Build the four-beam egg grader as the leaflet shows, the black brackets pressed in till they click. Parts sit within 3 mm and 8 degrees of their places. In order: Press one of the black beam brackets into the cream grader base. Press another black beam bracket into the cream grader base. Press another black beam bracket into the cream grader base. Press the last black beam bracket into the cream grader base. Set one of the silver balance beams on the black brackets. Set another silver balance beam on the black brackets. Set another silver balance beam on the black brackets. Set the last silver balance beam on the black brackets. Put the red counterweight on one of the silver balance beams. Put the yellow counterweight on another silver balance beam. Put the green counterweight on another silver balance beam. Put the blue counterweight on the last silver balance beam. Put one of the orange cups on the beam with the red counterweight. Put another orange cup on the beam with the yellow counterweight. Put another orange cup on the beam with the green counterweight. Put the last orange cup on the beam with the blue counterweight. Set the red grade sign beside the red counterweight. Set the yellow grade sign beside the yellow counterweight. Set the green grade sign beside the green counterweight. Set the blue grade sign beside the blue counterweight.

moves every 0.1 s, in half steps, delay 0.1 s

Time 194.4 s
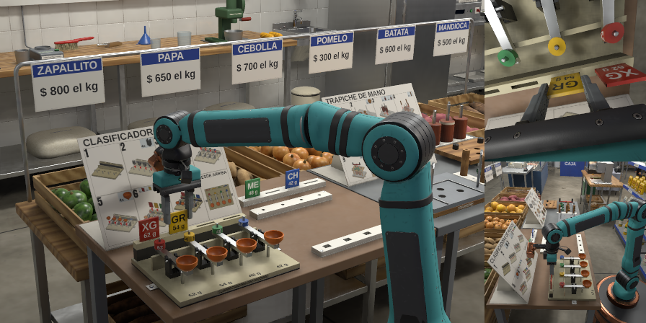C519 R458674633500600500417500444051

hold
R503498498500500500513
hold
hold
hold
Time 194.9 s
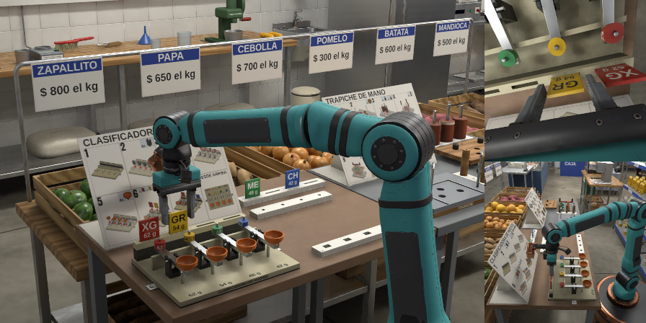C519 R459674633501600499417500444064

R503492501
R503470501
R506444506
R521416522
R537404545
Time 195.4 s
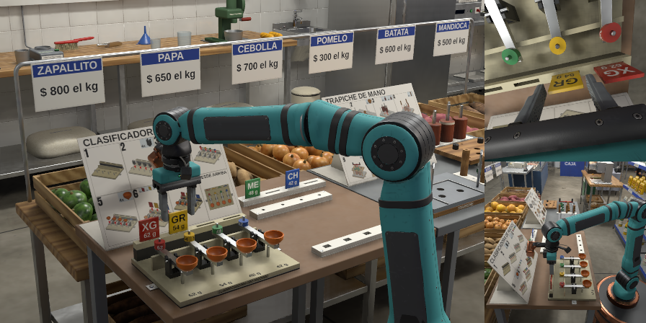C519 R459669634500600499417500444064

R555410572
R566426589500502500500
R575446600
R579458606
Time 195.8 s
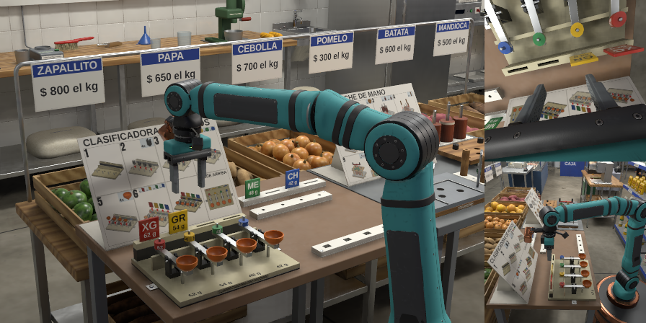C519 R468654646500600499417500444064

R583466609
R583470609
R583472609
R581472610
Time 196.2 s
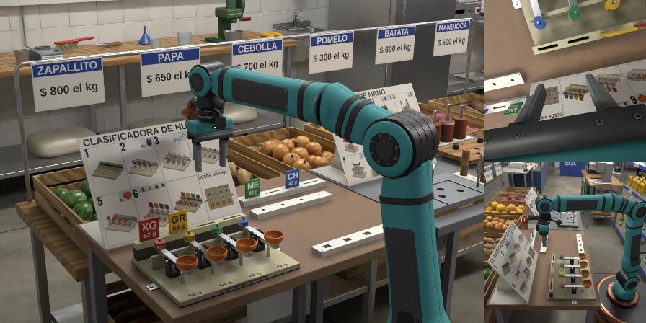C519 R481648665500600499417499444064

R581472610502502499500
R579472611
R576474613
R571472616
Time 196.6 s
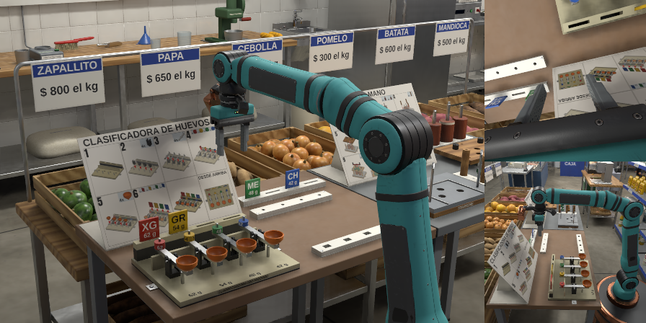C519 R495644685500600499416499445064

R561474622
R547482624
R532516614
R519556596502502499500
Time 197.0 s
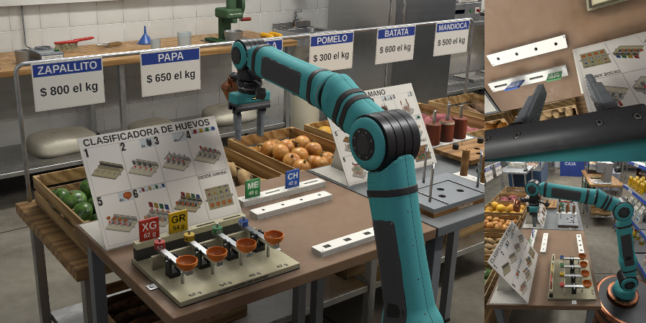C519 R505640706500600499416499445064

R509594569
R505616544
R502626522
R501624509
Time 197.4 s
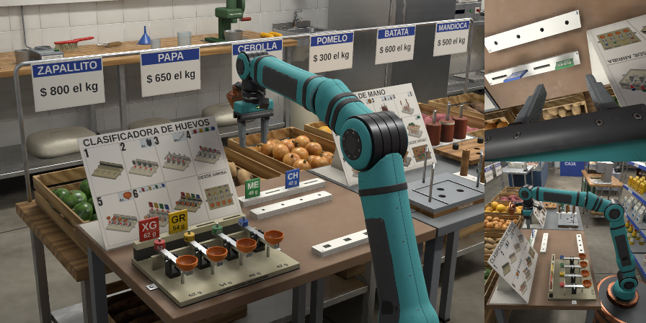C519 R507656719500600499416500446064

R501604502
R502576499
R502540499
hold
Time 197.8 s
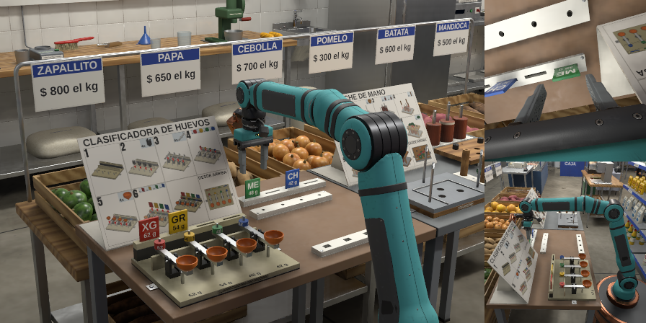C519 R507674719500600500416500446064

hold
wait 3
R499498498
hold
hold
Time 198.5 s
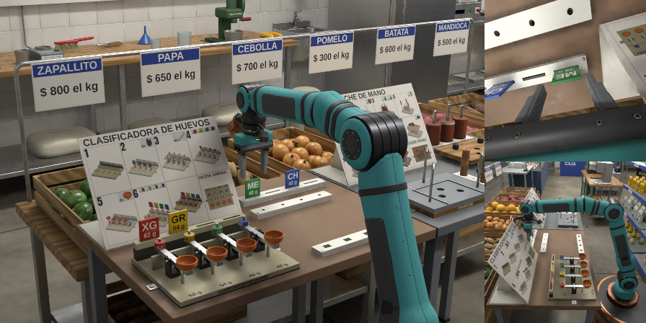C519 R507675720500600500416500446064

R501496497
R501496497
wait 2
R501520497501498502500
R499540498501496502500
R501552497
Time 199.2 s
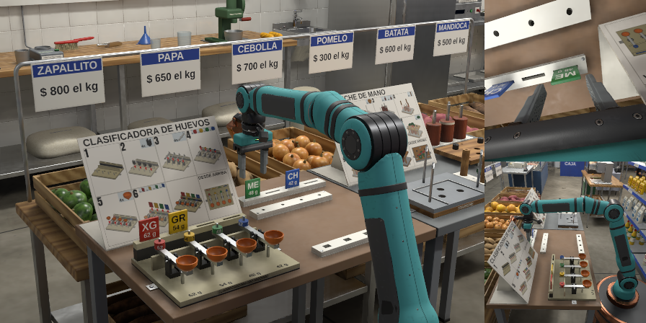C519 R507677719500600500416500445064

R500546500
R502528499
hold
R501500497
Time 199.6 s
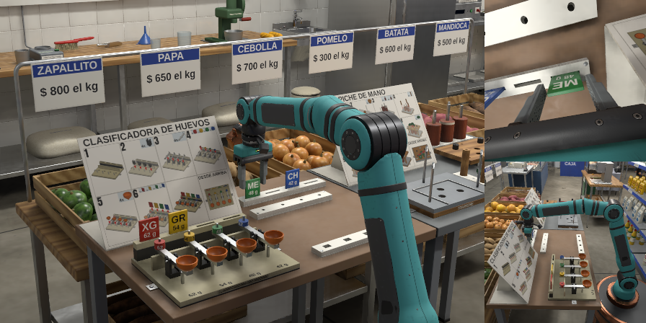C519 R506685719500600500417500444064

hold
hold
R502498499500500500477
hold
hold
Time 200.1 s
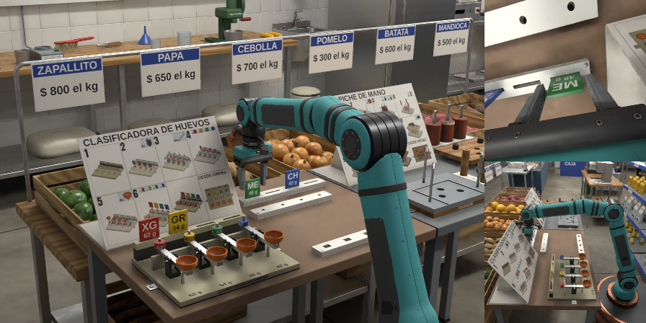C519 R506685719500600500417500444054

hold
R501492497
R501474497
R501450497
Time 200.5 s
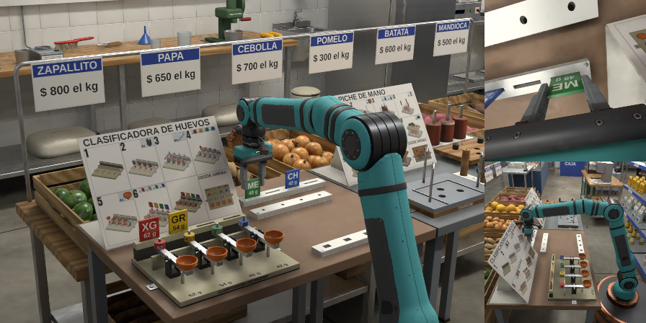C519 R506684719500600500417500444051

R501416497
R501392497
R500374493
R502372487
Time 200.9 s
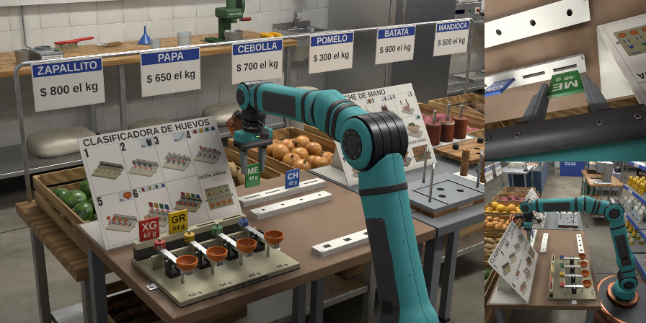C519 R506667719500600500417500444051

R503372477
R501380464498500501500
R500410434
R498450408498500504500
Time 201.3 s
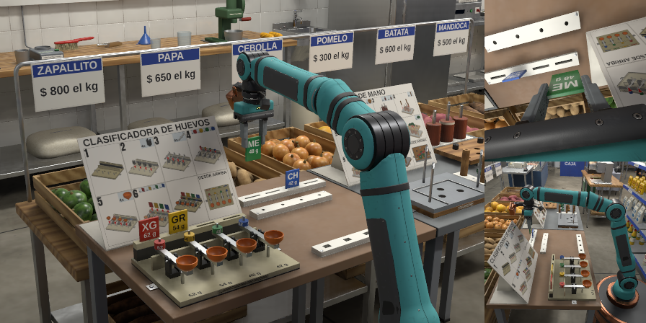C519 R506647713499600500417499444051

R488492388
R475516382
R460532384497500502500
R452536386
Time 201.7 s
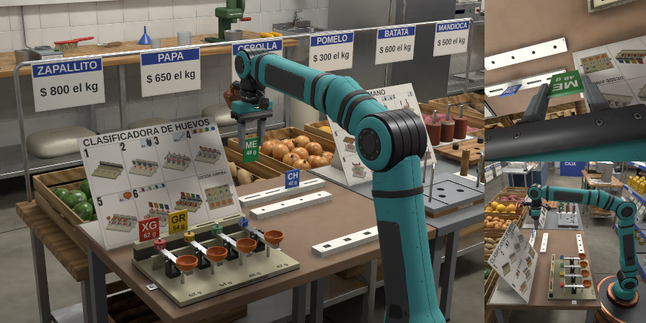C519 R503648694498600499417498444051

R447536390498500504500
R444538389498500504500
R442538390498500504500
R441538391498500504500
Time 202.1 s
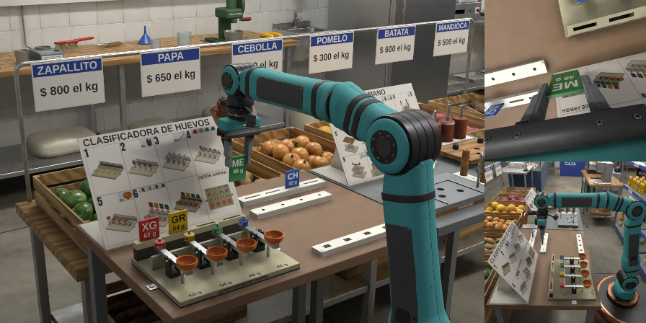C519 R493655674497600498417496444051

R440538394498500504500
R442538393498500504500
R444540396498500504500
R447538401
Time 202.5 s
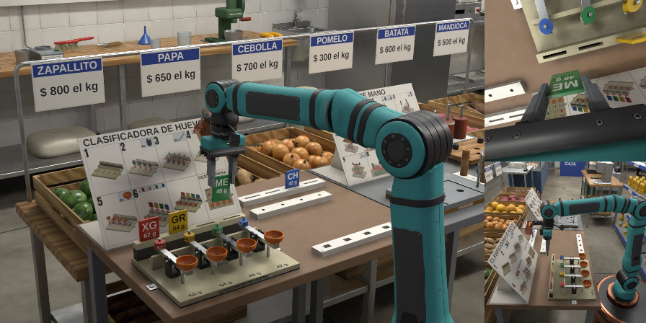C519 R482662656495600497417494444051

R458532423
R470524443
R485514472
R494504487
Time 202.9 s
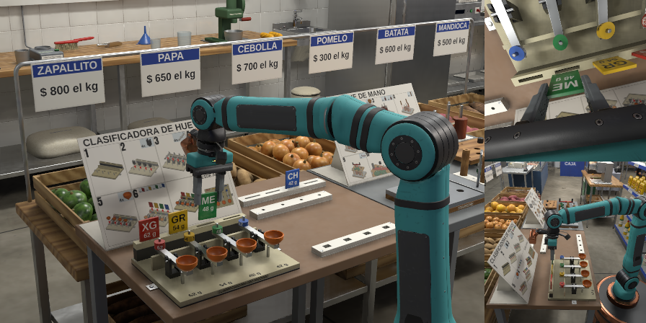C519 R476668645494600497417494444051

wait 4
R504498500
hold
hold
hold
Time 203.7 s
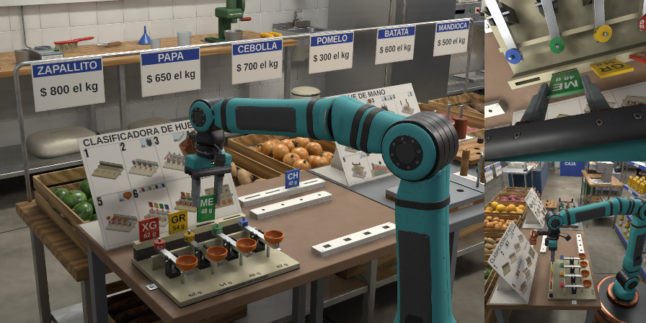C519 R476668644494600496417493445051

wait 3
R502500499
R502504499
R502508499
R502508499
R502506499
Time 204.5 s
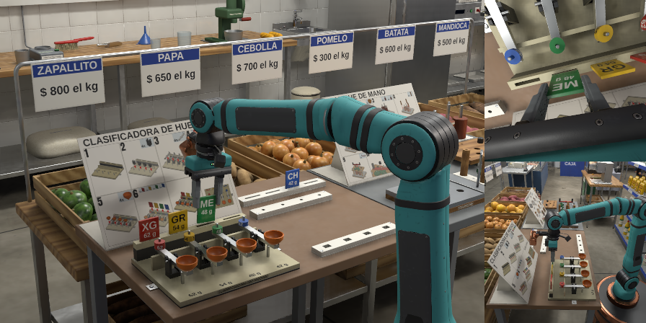C519 R476669644494600496417493445051

hold
R500500500
hold
R501500502
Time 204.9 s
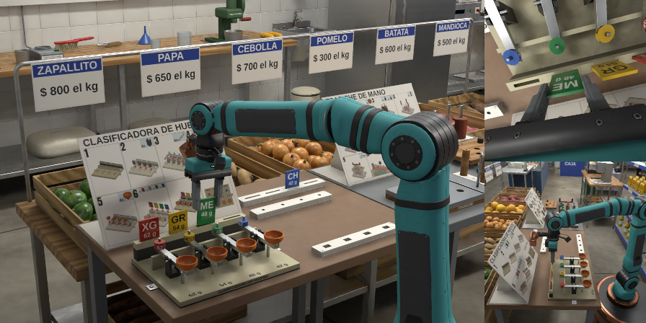C519 R476670644494600496417493445051

R501500502
R502500503
R503500501
R504502500502500499500
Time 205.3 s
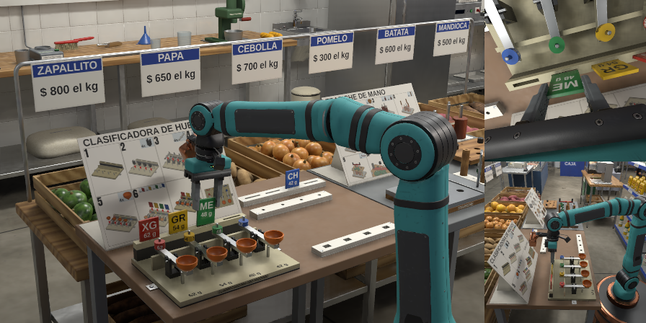C519 R475670645494600496417493445051

R503506498504500495500
R501508497506500494500
R500510496506500491500
R501510497
